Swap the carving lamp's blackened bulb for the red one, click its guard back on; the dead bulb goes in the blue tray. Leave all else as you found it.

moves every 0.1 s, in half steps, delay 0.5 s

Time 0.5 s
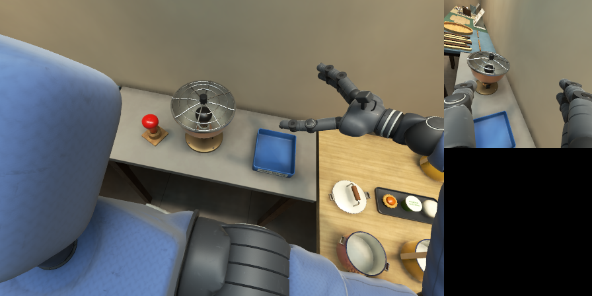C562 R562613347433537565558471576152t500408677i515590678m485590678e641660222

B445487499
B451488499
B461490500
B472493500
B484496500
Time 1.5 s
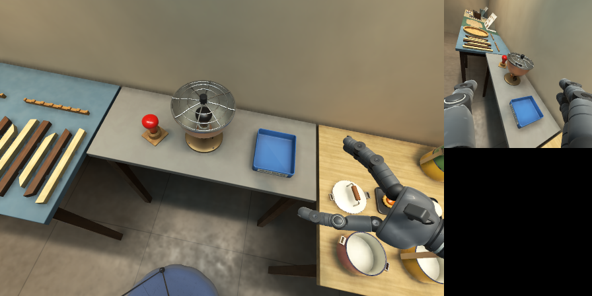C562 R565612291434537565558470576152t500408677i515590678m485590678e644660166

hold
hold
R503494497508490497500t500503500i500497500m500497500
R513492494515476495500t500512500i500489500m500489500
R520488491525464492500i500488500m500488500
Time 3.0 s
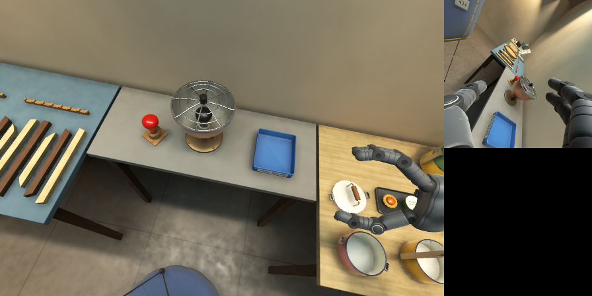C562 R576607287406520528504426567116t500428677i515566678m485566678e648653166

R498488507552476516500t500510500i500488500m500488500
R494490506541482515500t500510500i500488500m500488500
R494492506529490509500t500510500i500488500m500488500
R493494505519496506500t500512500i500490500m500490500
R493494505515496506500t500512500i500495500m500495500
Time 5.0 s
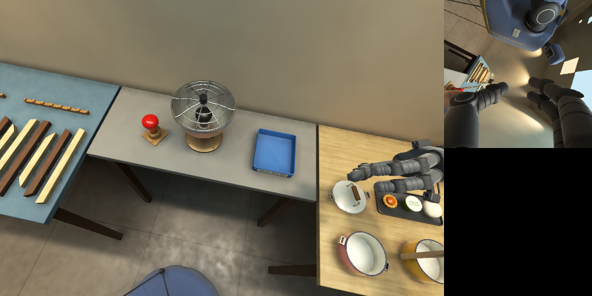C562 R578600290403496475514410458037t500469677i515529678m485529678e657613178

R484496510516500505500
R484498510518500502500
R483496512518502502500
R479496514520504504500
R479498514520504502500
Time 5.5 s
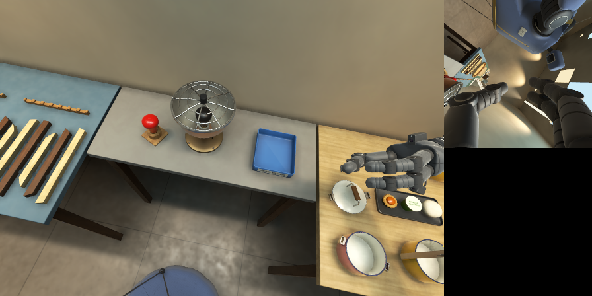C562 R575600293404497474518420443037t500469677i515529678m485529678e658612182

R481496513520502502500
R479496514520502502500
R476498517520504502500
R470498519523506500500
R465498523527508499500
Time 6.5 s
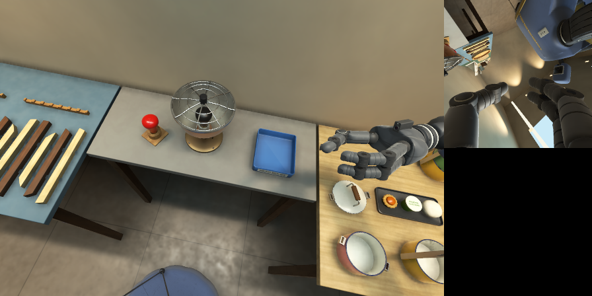C562 R565600302403501478518448417037t500469677i515529678m485530678e658610191

R411506562558524478500e496478531
R412506558557524474500e496480531
R416506557554522473500
R419506553552520467500
R419508553551520463500
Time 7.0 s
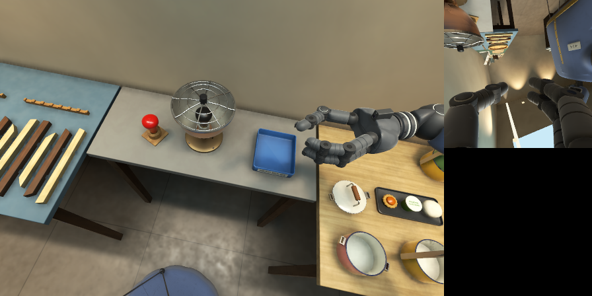C562 R550601314401512492506484401038t500469677i515529678m485530678e658607199

R420508551550518460500
R421508548551514457500e481466572
R423510548551510451500e473456588
R425512545549506445500e465448601
R428512542549502439500e454438611
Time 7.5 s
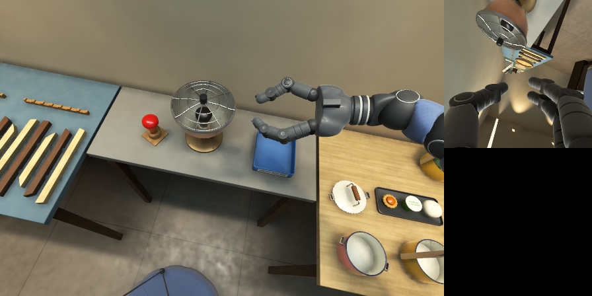C562 R528604332409534523491536407038t500469677i515529678m485530678e657602211

R431514539547498433500e442430620
R438514534545490429500e429420618
R448516528543482424500e421414608
R457516521540476419500e412410600
R465518514535466412500e405410592
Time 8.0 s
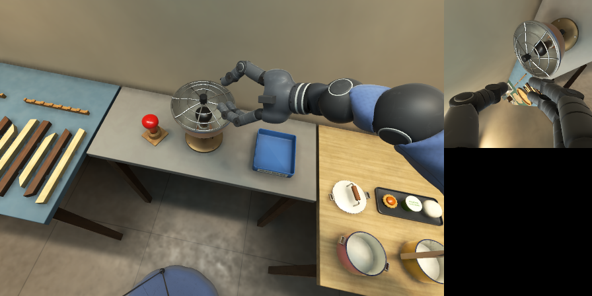C562 R508609347432554550511575435038t500469677i515529678m485530678e650591236

R471518508531458407500e405412579
R482516502523458414500e413424562
R489516498516462425500e428438544
R492510496508470444500e447440518
R497506497505480465500e464444500
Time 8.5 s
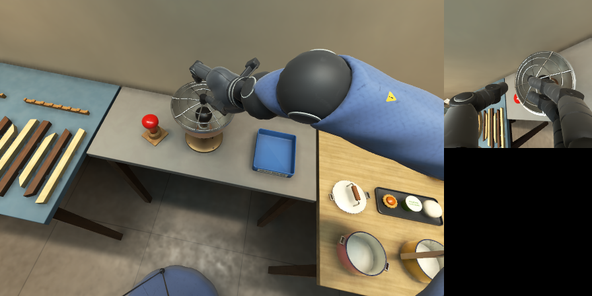C562 R495614356465566567572564474038t500469677i515529678m485530678e630569267

R497502497502492482500
hold
hold
hold
hold
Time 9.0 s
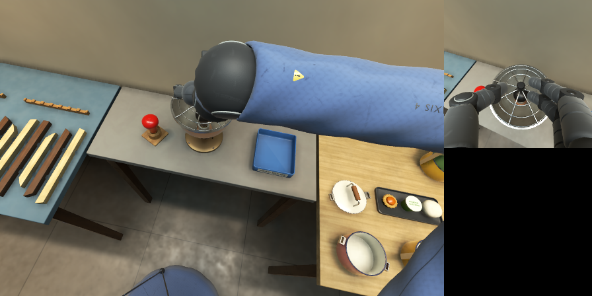C562 R493619357488570570599505513038t500469677i515529678m485530678e609548281

R497496497
R496496495
R494494496
hold
hold
hold
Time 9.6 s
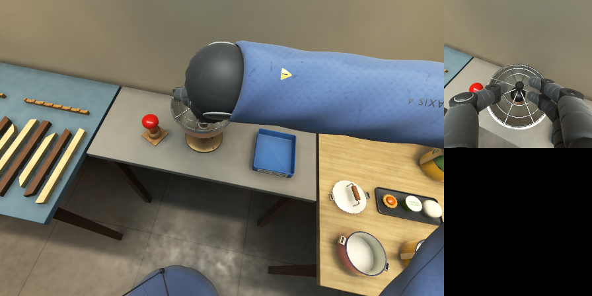C562 R493619357490571570599500515038t500469677i515529678m485530678e605543281

R499504503493500498500e504498494
R497510510484500497500e495484493
R495516516475500496500e486474496
R495520523471500495500e475468500
R498524526466500495500e467470507
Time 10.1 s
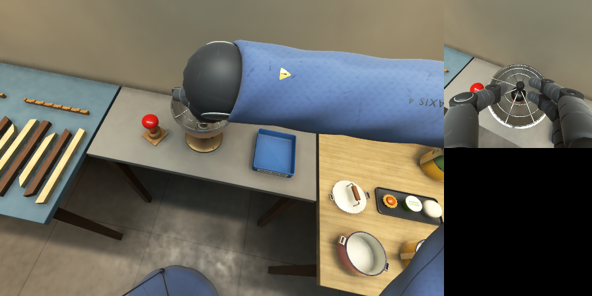C562 R492619356490571570599500515038t500469677i515529678m485530678e605542281

R498524526465500495500e465486521
R498532524466500495500e467504533
R498540520473500496500e466502529
R497536510486502496500e474490511
R496524501e487494505
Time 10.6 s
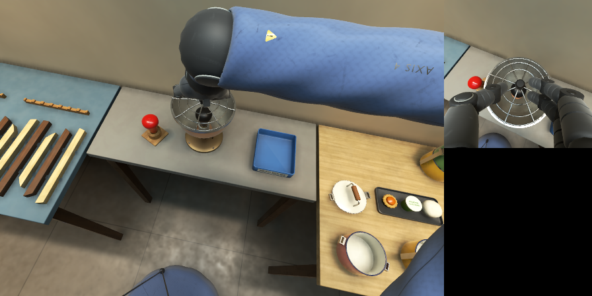C562 R492624361492584554599500515038t500469677i515529678m485530678e600536281

R499512496500500500500e501504502
hold
hold
hold
Rt500505500i500494500m500497501
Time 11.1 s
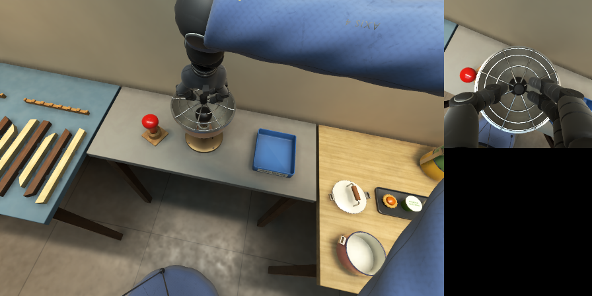C562 R492634366495594534599500514038t500469677i515529678m485530678e590533287

hold
Rt500505500
Rt500505500i500494500m500496501
Rt500505500i500494500
Rt500505500i500494500
Rt500505500i500494500m500495500
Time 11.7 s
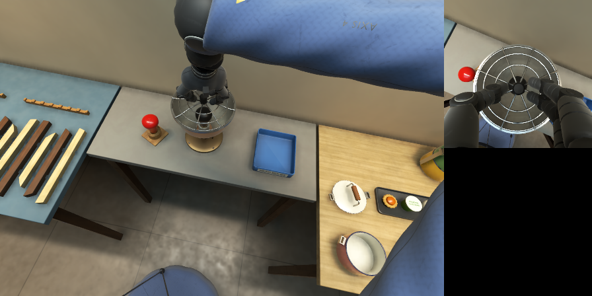C562 R493635365496594533599500514034t500471677i515527678m485528677e589532287

Rt500499500i500494500
Rt500499500i500494500
Ri500499499
Rm500495500
Rm500495500
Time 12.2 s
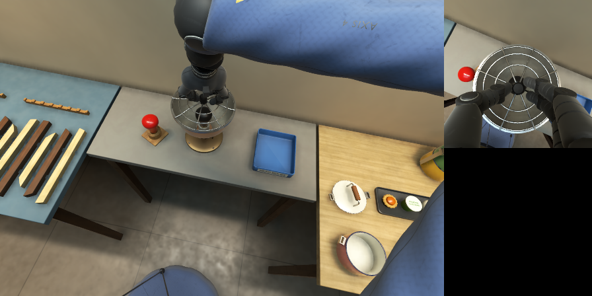C562 R493634365496594533599499514022t500478677i515519678m485527678e589532287

Rt500509497i500491497m500494498
Rt500525489i500478492m500481494
Rt500539478i500467484m500469487
Rt500539476i500465481m500471487
R499496496t500538477i500464480
R499492496
R499486496
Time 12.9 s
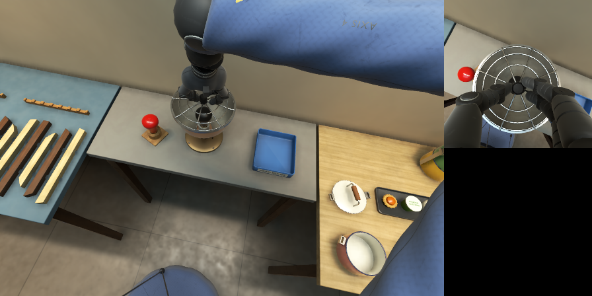C562 R493635365496594533599499514018t500479676i515516678m485525677e589532287

R499482496
R499476496
R499480496t500535480i500466482m500476489
R498484501t500530484i500469484m500479491
R496484501t500529485i500470485m500480492
R496482499t500533482i500467483m500477490
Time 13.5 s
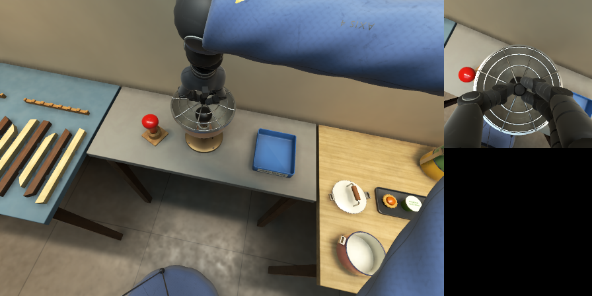C562 R492635366495594533599500514010t500483675i515514678m485517675e589532287

R497480497t500536478i500464480m500474487
R499484496
Rt500536479
hold
hold
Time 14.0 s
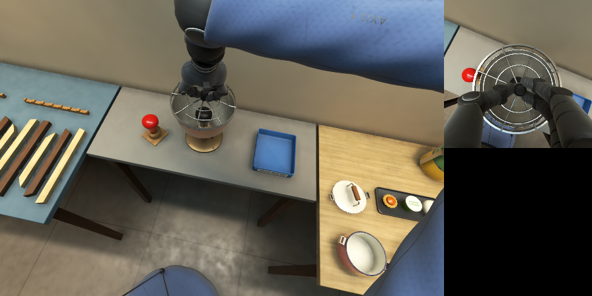C562 R492630365495594534599500514009t500484674i515514678m485517675e590530285

hold
R482488504
R462480511
R435480520
R417486529499500498500e423486539
R404492533e408488545
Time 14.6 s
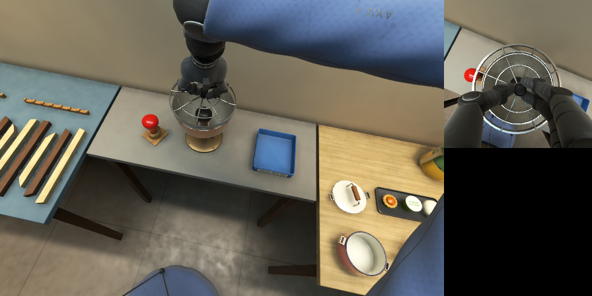C562 R492628365495594534599500514009t500484674i515514678m485517675e590529284

R400494535501498497500
R400496535501498497500
R400496535501500497500t500535480i500463480m500473487
R398496535501500497500
R400496535
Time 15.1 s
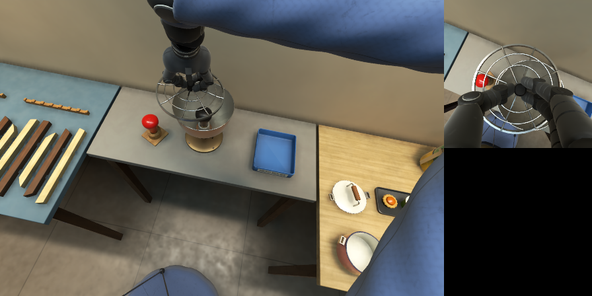C562 R480625370495594533599500514009t500484674i515514678m485517675e577526291

R400496535501498497500e397506525
R400498535e391508523
R400508535e393518522
R405524533502500499500
R419548528
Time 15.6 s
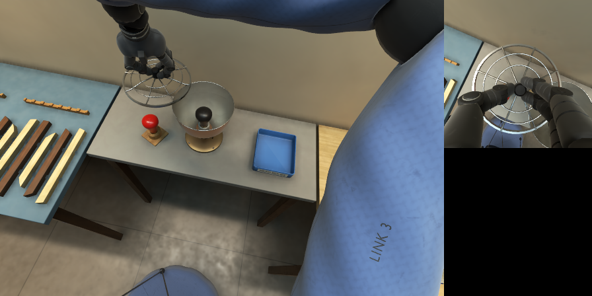C562 R453624381498595532599497515009t500484674i515514678m485517675e549525302

R434570523502500499500
R460588514i500463479m500472486
R480600505
R494604500
R499604498500498500500
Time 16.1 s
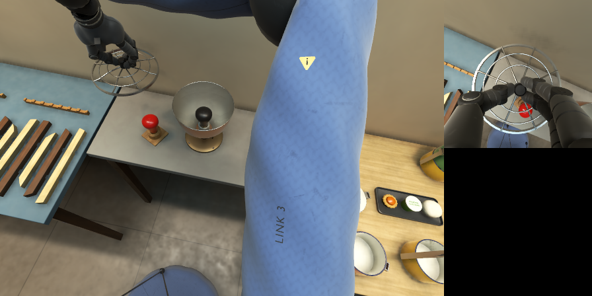C562 R426627391499595532599496516009t500484674i515514678m485517675e519529308

R501600497
R501598497
R501582496
R501562496
R499544498
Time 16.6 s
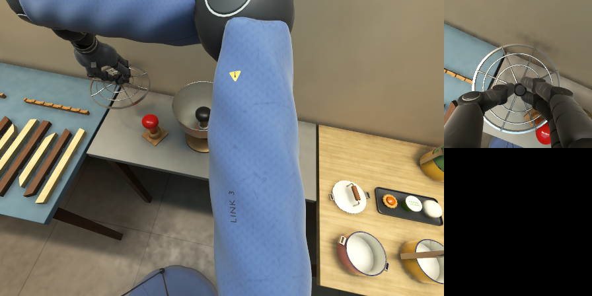C562 R415652395500595532599495516009t500484674i515514678m485517675e508544316

R499532498
R499522498
R499518498t500534481m500472485
R499512498
hold
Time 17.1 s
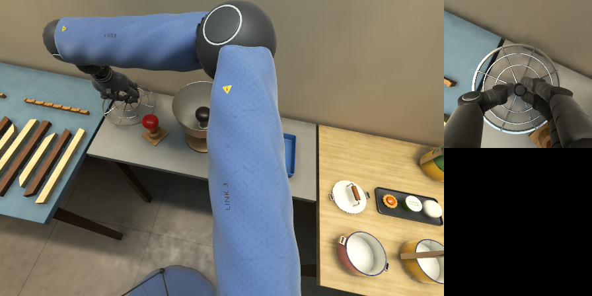C562 R415676395500595532599495516009t500484674i515514678m485517675e507558322

hold
Rt500518492i500480491m500485493
R499500498t500501500i500499500m500499500
R499498498t500499500i500501500m500501500
R501496497t500498500i500502500m500503500
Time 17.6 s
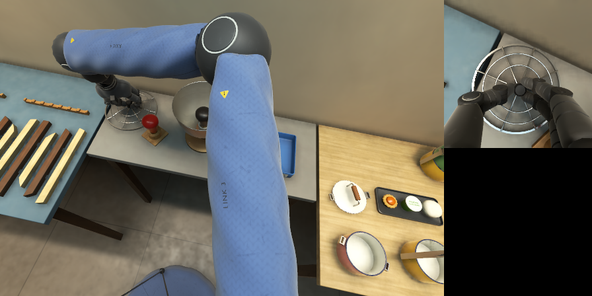C562 R415683395500595532599495516009t500484674i515514678m485517675e507562324

R501484497t500497500i500503500m500504500
R499468498t500491500i500512499m500509501
R499446498t500479501i500523499m500521502
R499430498501504502500t500474501i500527499m500526502
R499418498498524507500t500481501i500520500m500519501
R499412498494548515500m500509500
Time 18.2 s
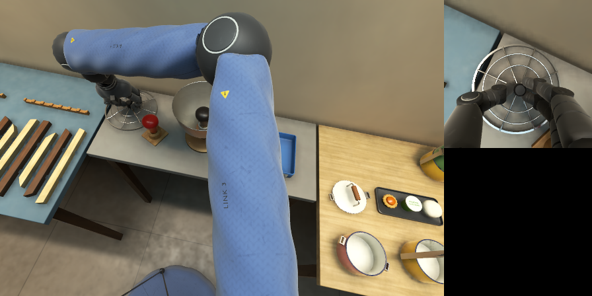C562 R416683395500595532598495516014t500481675i515516679m485519676e507562324

R498408501495572521500m500502500e502482493
R500410500495588527500e503488497
R503412497495596527500
R513414494492598526500t500499500
R530420488492600526500
